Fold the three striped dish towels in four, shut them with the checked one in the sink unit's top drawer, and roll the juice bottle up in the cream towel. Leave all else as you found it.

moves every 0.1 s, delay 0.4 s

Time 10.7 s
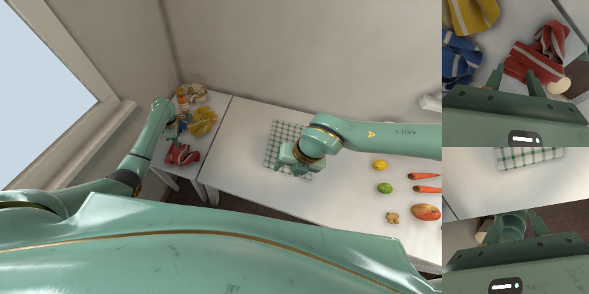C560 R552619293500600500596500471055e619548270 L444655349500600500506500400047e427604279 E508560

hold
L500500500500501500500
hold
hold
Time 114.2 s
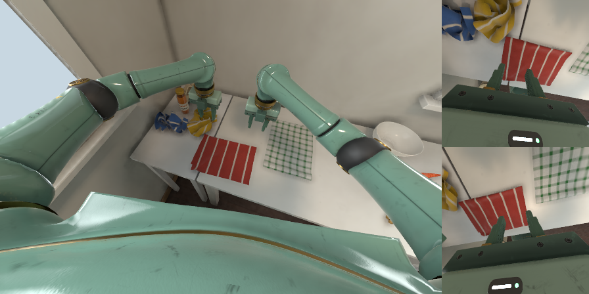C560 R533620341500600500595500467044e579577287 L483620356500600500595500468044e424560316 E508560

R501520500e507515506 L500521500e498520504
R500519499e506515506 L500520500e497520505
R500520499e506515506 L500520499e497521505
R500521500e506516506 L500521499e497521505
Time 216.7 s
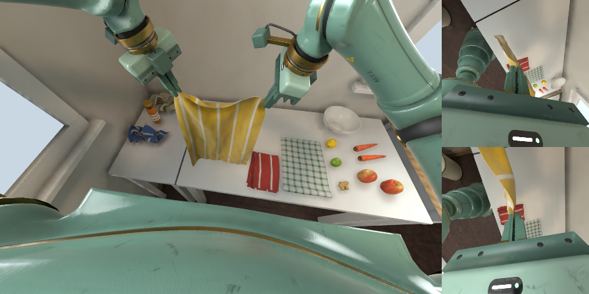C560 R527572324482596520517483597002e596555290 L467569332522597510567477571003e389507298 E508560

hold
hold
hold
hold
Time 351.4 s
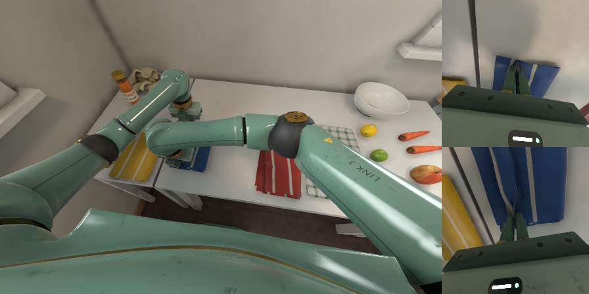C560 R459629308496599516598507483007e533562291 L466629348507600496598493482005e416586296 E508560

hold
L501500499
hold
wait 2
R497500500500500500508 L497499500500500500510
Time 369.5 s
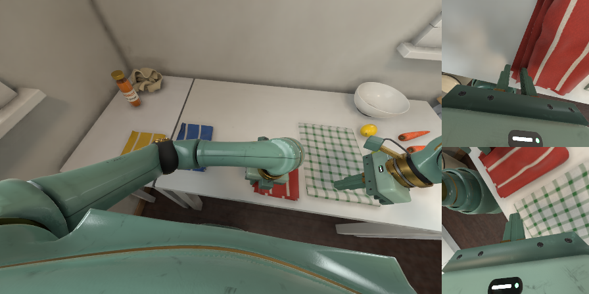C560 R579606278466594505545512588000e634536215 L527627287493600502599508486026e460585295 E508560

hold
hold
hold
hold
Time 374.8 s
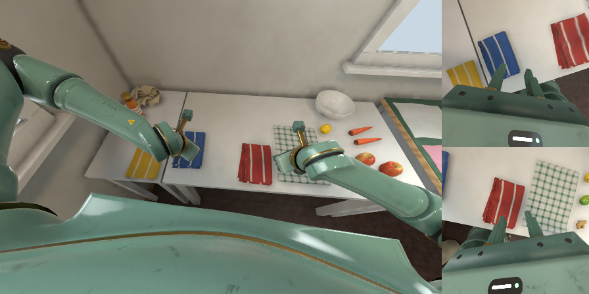C560 R550616308500586551593481531040e614583248 L472617320515587548580518442040e401538312 E508560

B465465436
B464464434
B464464434
B465464435
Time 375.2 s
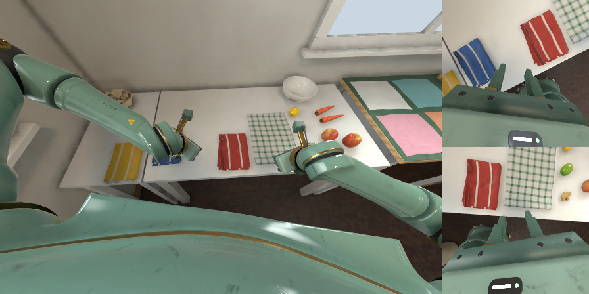C560 R550616308500586551593481531040e614583249 L472617320515587548580518443040e401538312 E508560

B466466437
B467467439
B469469443
B472472449
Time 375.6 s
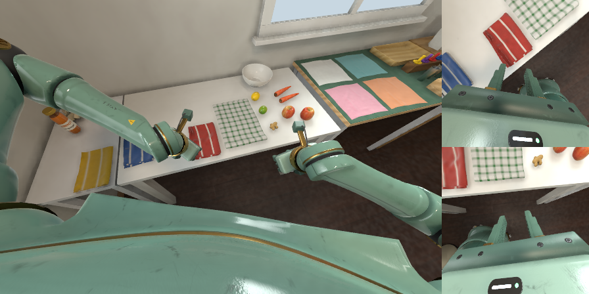C560 R550616308500586551593481531040e613583249 L472617320515587548580518443040e401538312 E508560

B475474454
B479478460
B483481466
B487486475
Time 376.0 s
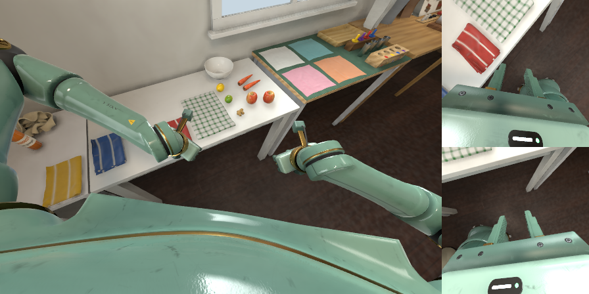C560 R550616308500586551593482531040e613583249 L472617320514586548580519443040e401538312 E508560

B491490483
B496495491
B499499496
B500499495
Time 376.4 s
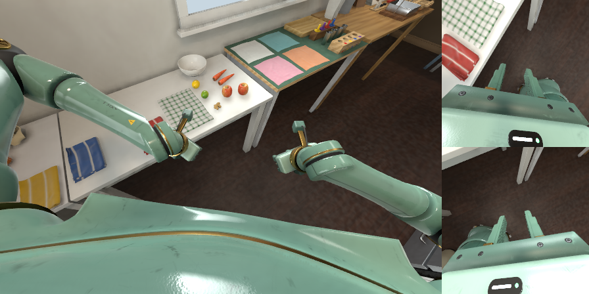C560 R550616308500586551593482531040e614583247 L472616320514586548580519443040e403538313 E508560

B501498491
B501498486
B501497481
B502496476
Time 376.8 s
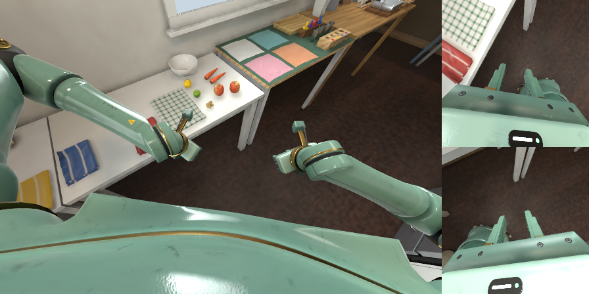C560 R550616308500586551593481531040e613583249 L472617320515586548580519443040e401538312 E508560

B502496471
L500499500 B502495466
B503494461
B503493457
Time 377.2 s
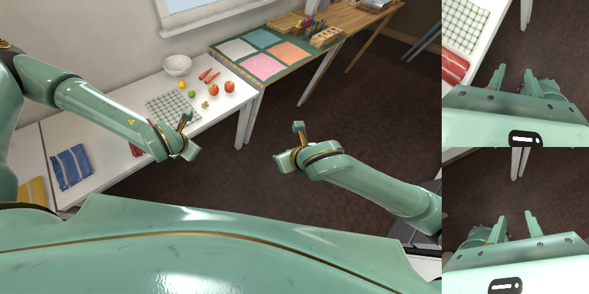C560 R550616308500586551593481531040e614583249 L472617320515586548580518443040e401538312 E508560

B503492452
B503492449
B503491444
B503490441
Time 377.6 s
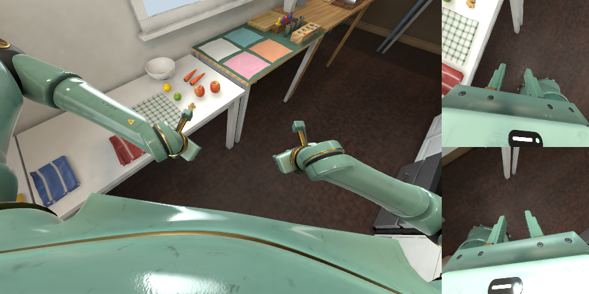C560 R550616308500586551593481531040e614583249 L472616320515586548580518443040e401538312 E508560

B504490437
B504489433
B504489431
B504488428
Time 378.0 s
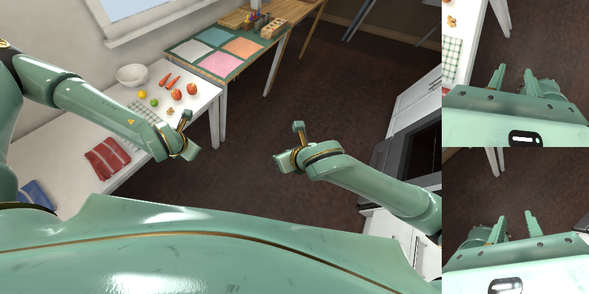C560 R550616308500586551593481531040e614583249 L472616320515586548580518443040e401538312 E508560

B504488425
B504487422
B505487420
B505487418
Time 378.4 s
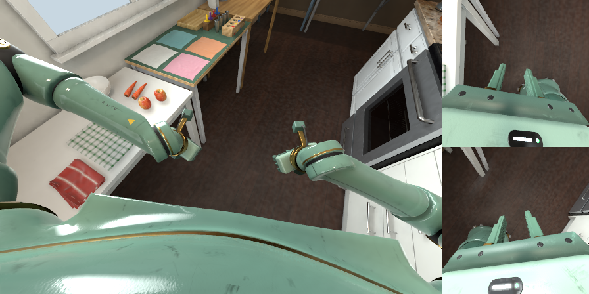C560 R550616308500586551593481531040e613583249 L472616320515587548580518443040e401538312 E508560

B504486417
B504486415
B505486413
B505486413
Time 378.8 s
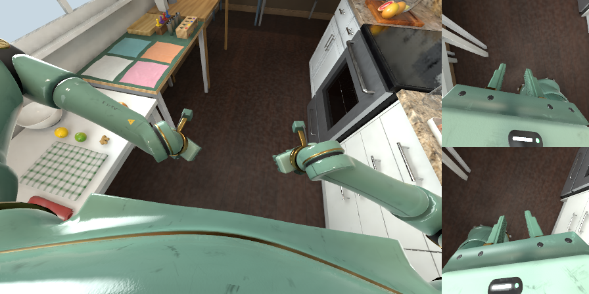C560 R550616308500586551593481531040e615583245 L472616320515586548580518443040e405538315 E508560

B505485412
B505485412
B505486412
B505486412
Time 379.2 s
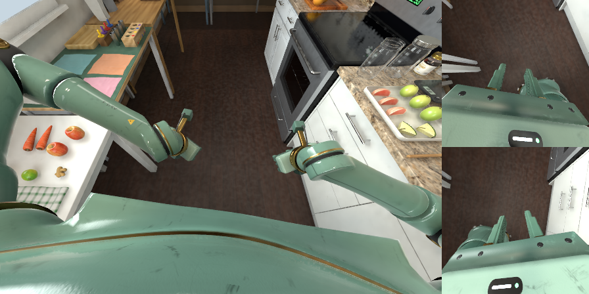C560 R550616308500586551593481531040e613583249 L472616320515586548580518443040e401538312 E508560

B505486414
B504486415
B504486416
B505486416
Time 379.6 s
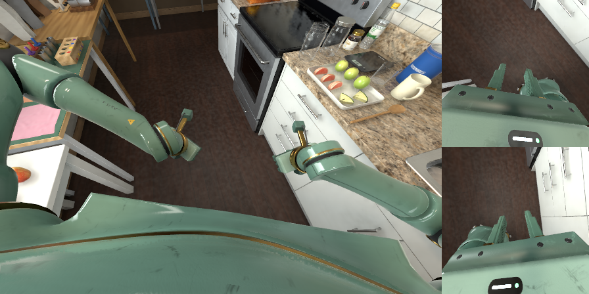C560 R550616308500586551593481531040e613583249 L472616320515587548580518443040e401538312 E508560

B505486418
B504487420
B504488423
B504488425
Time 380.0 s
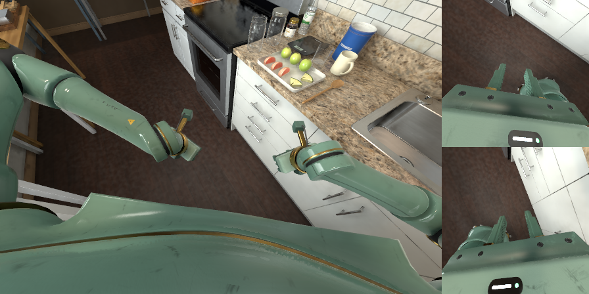C560 R550616308500586551593481531040e614583249 L472616320515587548580518443040e401538312 E508560

B504488428
B504489431
B504489434
B504490437
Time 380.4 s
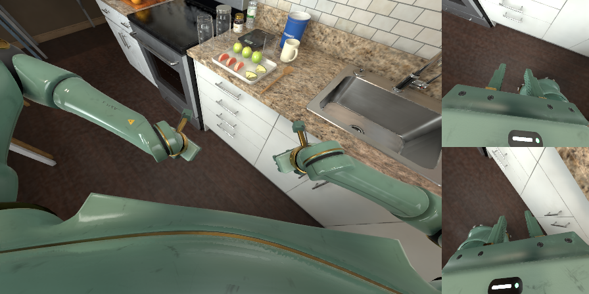C560 R550616308500586551593481531040e613583249 L472616320515587548580518443040e401538312 E508560

B504490441
B503491445
B503492449
B503492453
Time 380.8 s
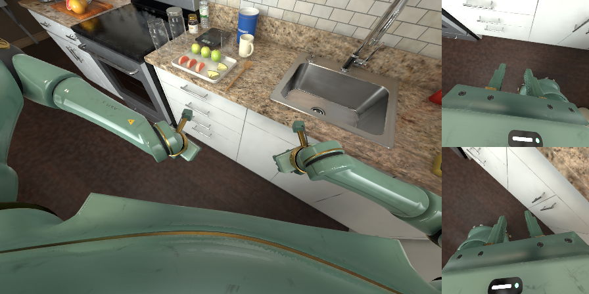C560 R550616308500586551593481531040e614583249 L472616320515587548580518443040e401538312 E508560

B503493458
B502494462
B502495466
B502495471
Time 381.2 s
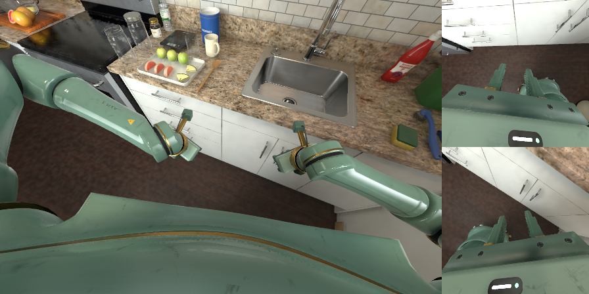C560 R550616308500586551593481531040e613583249 L472616320515587548580518443040e401538312 E508560

B502496476
B501497481
B501498485
B500499491
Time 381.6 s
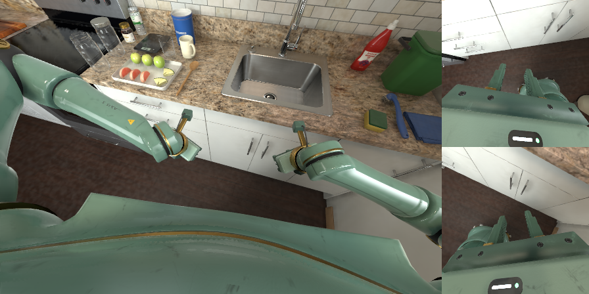C560 R550616308500586551593481531040e613583249 L472616320515587548580518443040e401538312 E508560

hold
hold
hold
hold
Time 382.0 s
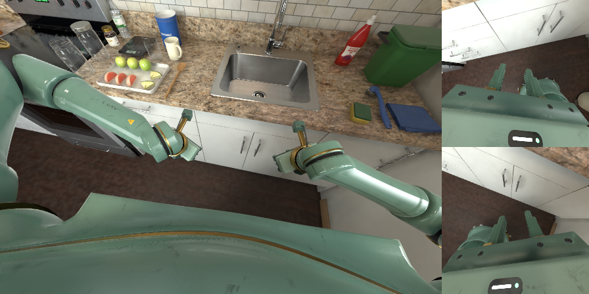C560 R550616308500586551593481531040e613583249 L472616320515586548580518443040e401538312 E508560

E498495
E493473
E485442
E478412
E474397
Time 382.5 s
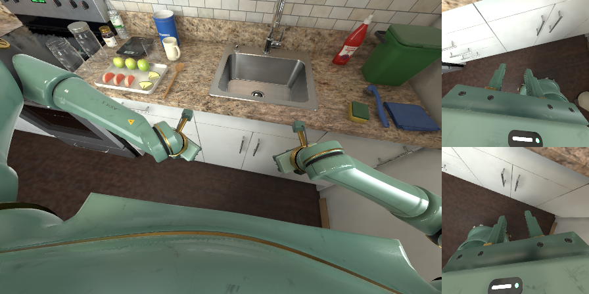C560 R550616308500586551593481531040e614583249 L472616320515586548580518443040e401538312 E508560

E476402
E483429
hold
hold
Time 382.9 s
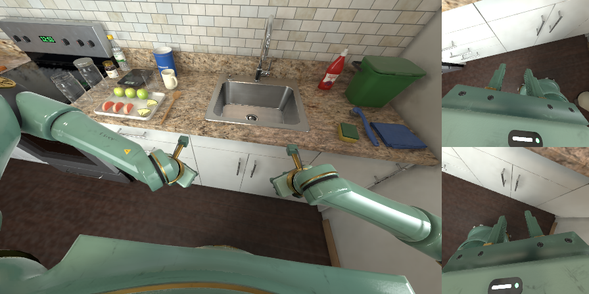C549 R546620308498586551591481536040e613586252 L468620316512586549582518446040e397542304 E505549

hold
hold
hold
hold
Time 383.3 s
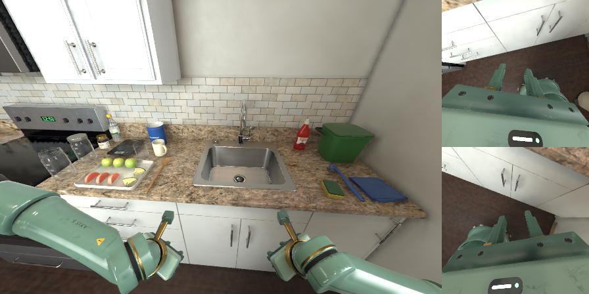C529 R539627309494586550588481543040e610594258 L460627310508586550587518454040e391549293 E500529

hold
B500502499
B502508499
B503517499
B505526498
B506533497
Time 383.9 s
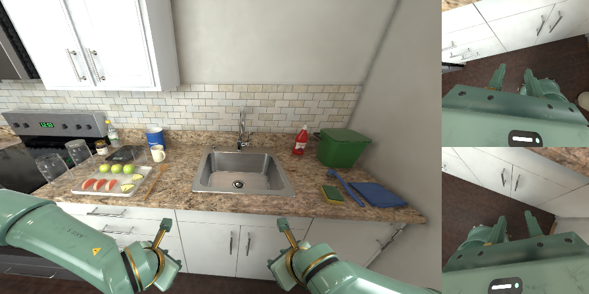C528 R539628309493586550588481544040e610594259 L460628310508586550587518454040e391550292 E500528

B507540496
B509547496
B510552495
B511557495
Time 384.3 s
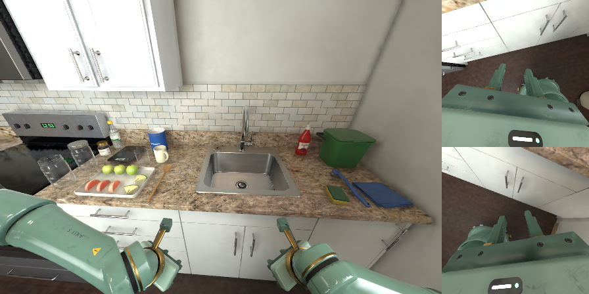C528 R539628309493586550588481544040e612594259 L460628310508586550587519454040e393550292 E500528

B511561495
B512563495
B512565494
B512564494
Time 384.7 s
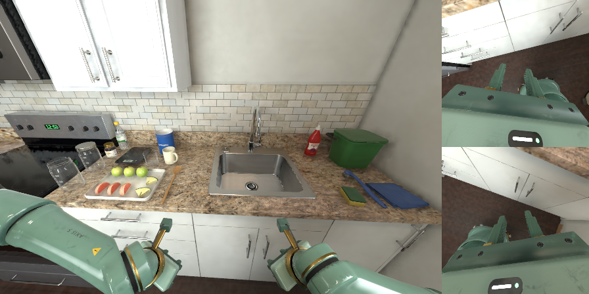C528 R539628309493586550588481544040e613594258 L460628310508586550587518454040e394550291 E500528

B512564494
B511561495
B511557495
B510552495
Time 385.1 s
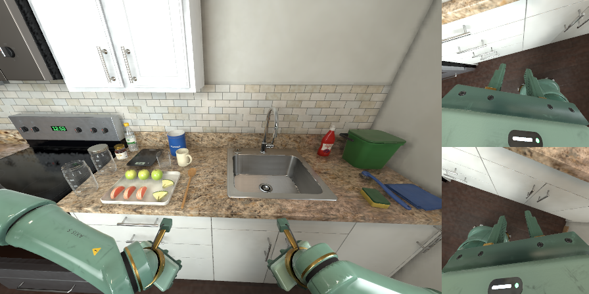C528 R539628309493586550588481544040e614594258 L460628310508586550587518454040e394550291 E500528

B509547496
B507540497
B506533497
B505526498
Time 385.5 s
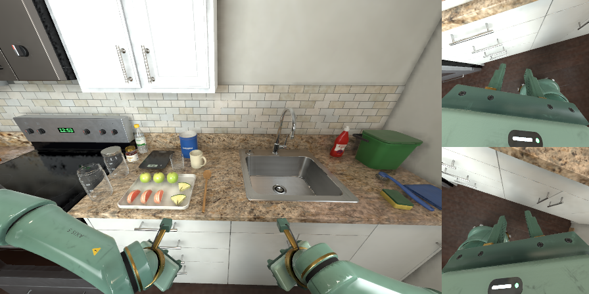C528 R539628309494586550588481544040e611594259 L460628310508586550587518454040e392550292 E500528

B503517499
B502508499
hold
hold
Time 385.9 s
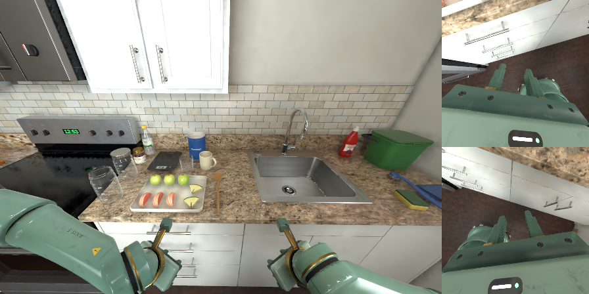C528 R539628309494586550588481544040e612594259 L460628310508586550587518454040e393550292 E500528

hold
hold
hold
hold
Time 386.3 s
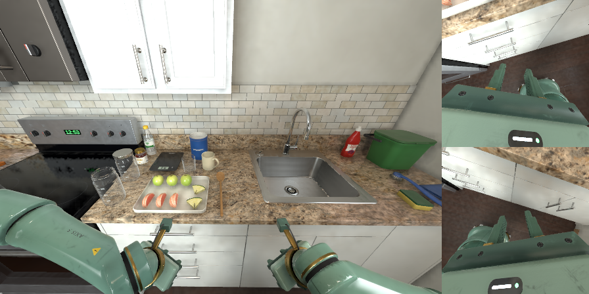C528 R539628309493586550588481544040e610594259 L460628310508586550587518454040e391550292 E500528

L497506503504504504500
L492513506508508509500e502516500
L490515508510509511500e499524497
L491515508511510511500e497527494
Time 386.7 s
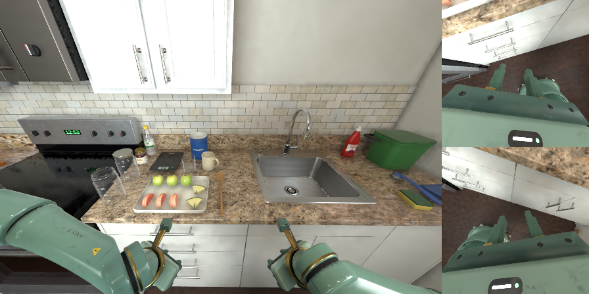C528 R539628309493586550588481544040e610594259 L460628310508586550587518454040e391550292 E500528

L491515507510510511500e496526492
L491515507510509511503e496525492
L491514507510509510500e496523491
L491515507510509510500e496523489
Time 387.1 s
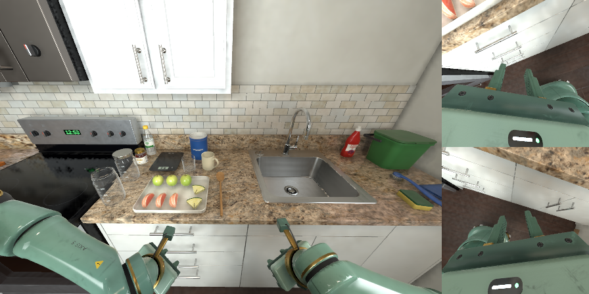C528 R539628309493586550588481544040e610594259 L457633313504581558578534448040e391556292 E500528

L491515507511510511500e496520489
L491514507511510511500e497519489
L492514508510509510500e497517490
L492515510510509510500e498516491
